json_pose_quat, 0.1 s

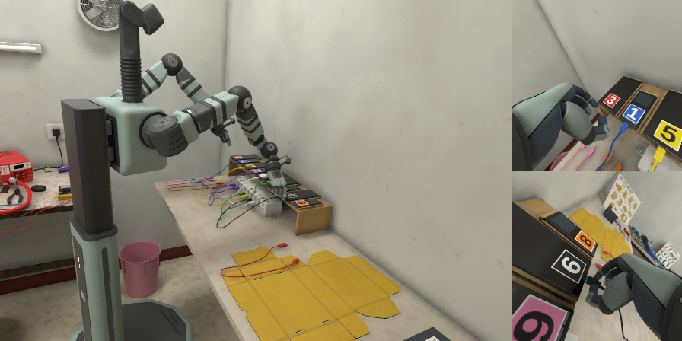R 497 -315 109, 8 -8 -99, -44 -90 4, 2, tips 12 29 91, 15 48 93, 6 38 53, -8 36 47. L 591 136 203, 41 -29 -87, -58 -82 0, 11, tips 14 -23 90, 15 -56 92, 5 -36 62, -8 -34 55. Base. Camera -411 -1117 647, 65 68 -33, 74 -67 8
{"right": {"position": [0.497, -0.315, 0.109], "rotation": [0.031, 0.973, -0.224, 0.048], "gripper": 0.002, "thumb": [0.012, 0.029, 0.091], "index": [0.015, 0.048, 0.093], "middle": [0.006, 0.038, 0.053], "ring": [-0.008, 0.036, 0.047]}, "left": {"position": [0.591, 0.136, 0.203], "rotation": [0.077, 0.921, -0.292, 0.246], "gripper": 0.011, "thumb": [0.014, -0.023, 0.090], "index": [0.015, -0.056, 0.092], "middle": [0.005, -0.036, 0.062], "ring": [-0.008, -0.034, 0.055]}, "base": [0.000, 0.000, 0.000]}

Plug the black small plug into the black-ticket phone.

{"right": {"position": [0.506, -0.316, 0.109], "rotation": [0.037, 0.969, -0.237, 0.051], "gripper": 0.000, "thumb": [0.020, 0.053, 0.073], "index": [0.022, 0.023, 0.070], "middle": [0.006, 0.038, 0.054]}, "left": {"position": [0.593, 0.136, 0.202], "rotation": [0.077, 0.921, -0.292, 0.245], "middle": [0.005, -0.037, 0.063]}}
